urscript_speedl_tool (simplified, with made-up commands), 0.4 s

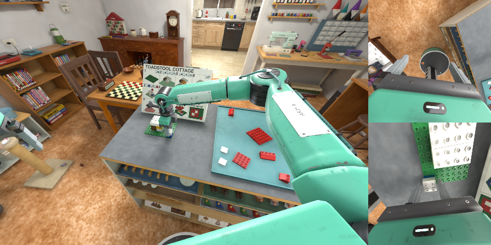R -80 516 487, 0 100 0, 21 0 98, 42. L -448 296 187, 0 100 -1, 81 0 58, 110. Base. Camera 560, 0 68 73, 100 0 0

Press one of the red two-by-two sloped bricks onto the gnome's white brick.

right: speedl(in_tool([-0.002, -0.001, -0.058, 0.00, 0.00, 0.00]), a=5)
right: rq_move(159)
left: speedl(in_tool([0.000, 0.000, 0.000, 0.00, 0.00, 0.00]), a=5)
left: rq_move(0)
set_base([0.000, 0.000, 0.000])
